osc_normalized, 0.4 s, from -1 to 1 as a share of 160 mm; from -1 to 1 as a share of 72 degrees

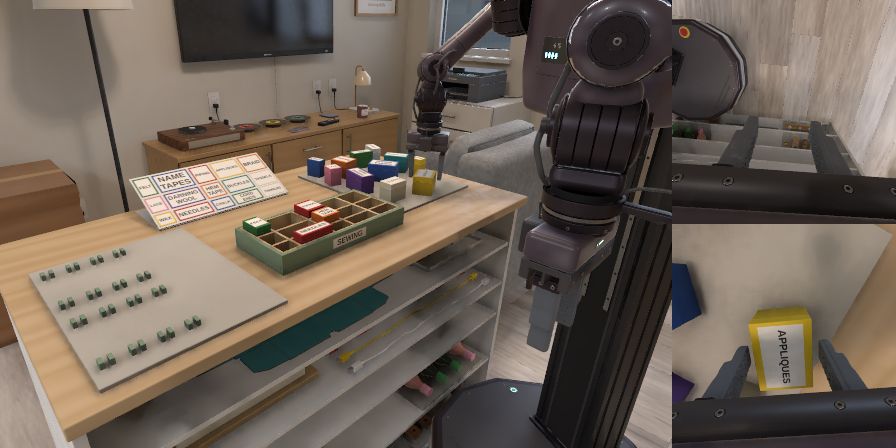R 91 -491 60, 0 0 -100, -78 62 0, 69. L 389 298 168, 0 0 -100, 91 41 0, 51. Base. Camera 737 601 467, -30 -86 -41, -94 33 0

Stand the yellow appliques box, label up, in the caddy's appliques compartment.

[0.000, 0.000, 0.000, 0.000, 0.000, 0.000, 0.06, 0.000, 0.000, 0.000, 0.000, 0.000, 0.000, 0.08, 0.000, 0.000, 0.000]
